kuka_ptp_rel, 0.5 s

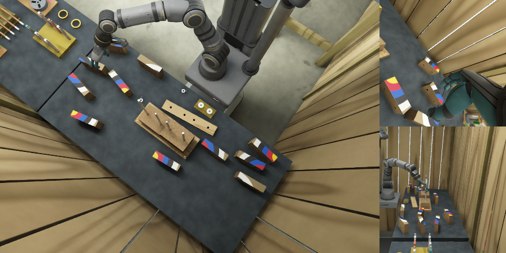R joints 85 21 43 79 4 54 -50, 411 -361 289, -6 -19 -98, 100 -5 -5, 54, tips 13 6 104, 18 72 105, 3 73 105. Torso joints 493. Base. Camera 575 231 1296, -16 -11 -98, -60 80 0

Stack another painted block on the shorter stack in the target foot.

PTP_REL {A1 -22.14, A2 15.79, A3 -17.20, A4 -8.84, A5 -21.61, A6 -18.00, A7 15.81}
GRIP(54.0)
